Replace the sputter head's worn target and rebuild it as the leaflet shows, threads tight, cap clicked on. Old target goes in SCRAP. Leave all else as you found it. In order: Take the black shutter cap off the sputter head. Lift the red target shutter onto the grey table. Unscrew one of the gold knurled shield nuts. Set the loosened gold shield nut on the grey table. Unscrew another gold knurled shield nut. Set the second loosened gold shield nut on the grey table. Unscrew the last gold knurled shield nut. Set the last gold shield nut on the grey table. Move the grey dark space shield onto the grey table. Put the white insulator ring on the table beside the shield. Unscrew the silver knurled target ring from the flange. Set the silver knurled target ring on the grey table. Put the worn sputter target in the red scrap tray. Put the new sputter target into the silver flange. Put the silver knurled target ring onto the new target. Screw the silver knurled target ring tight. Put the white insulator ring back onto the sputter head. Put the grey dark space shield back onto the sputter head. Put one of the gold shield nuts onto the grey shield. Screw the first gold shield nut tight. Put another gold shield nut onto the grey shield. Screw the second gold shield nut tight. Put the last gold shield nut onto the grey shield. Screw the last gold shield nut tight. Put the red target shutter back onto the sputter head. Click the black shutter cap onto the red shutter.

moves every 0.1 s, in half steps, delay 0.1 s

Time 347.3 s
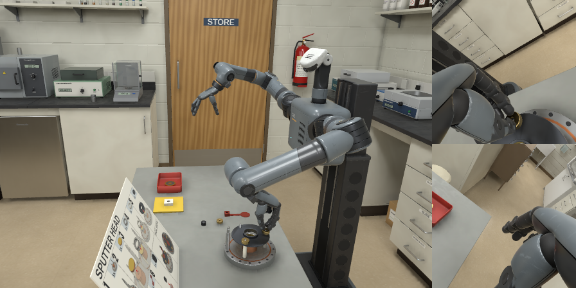C519 R489598654500600500401500489096t517487622i529606623m506607625r482607621e576565718 L543646475500600500403500474005t517464624i524444625m506442624r487460567e599569473

L499514498498610499500i500495501
L499514498498610499500
L499514498500608500500
L501514496500608500500
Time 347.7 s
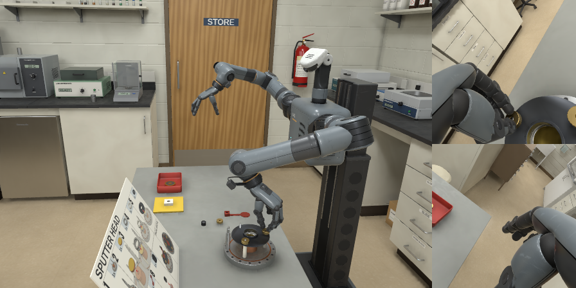C519 R489598654500600500401500489096t517487622i529606623m506607625r482607621e576565718 L543646475500600499415500552006t517464624i524442624m506442624r487460567e602567473

L501516496500610500500
L499516498500610500500
L499516498500610500500e600498514
L501516498500610500500
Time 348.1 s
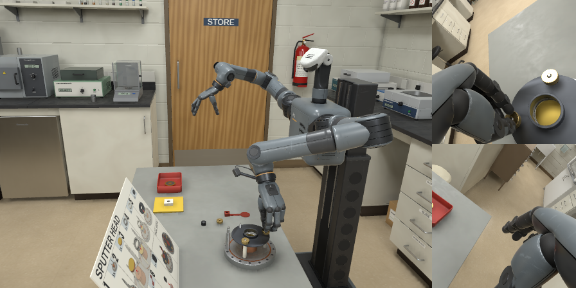C519 R489597654500600500401500489096t517487622i529606623m506607625r482607621e576565718 L543646474499600499478500598006t517464624i524443624m506442624r487460567e617565474

L500516500501608498500i500494502
L502514501499608498500m500500501
L504514501501604498500
L502504499500574500500i501493502m500500501
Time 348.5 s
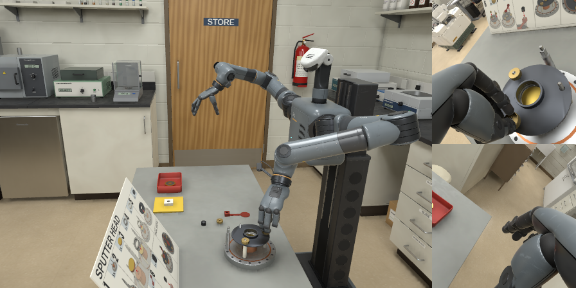C519 R489597654500600500401500489096t517487622i529606623m506607625r482607621e576565718 L543646474500600499555501584005t517464624i524443624m506442624r487460567e639564481

L502494499500532500500i501494502
L501492498
L498494499500502500500i500502500
L500496500i500505499
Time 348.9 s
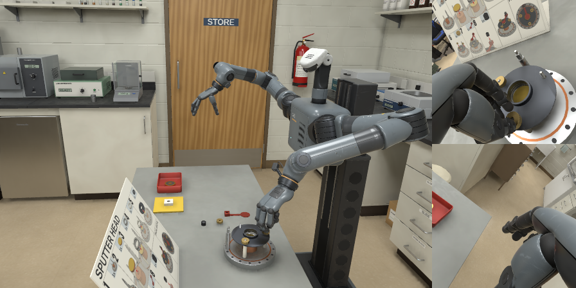C519 R489598653500600501401500489096t517487622i529606623m506607625r482607621e576565718 L543645475500600500579500561008t517464624i525437626m506442625r487460567e646563485

hold
Li500503499
hold
hold
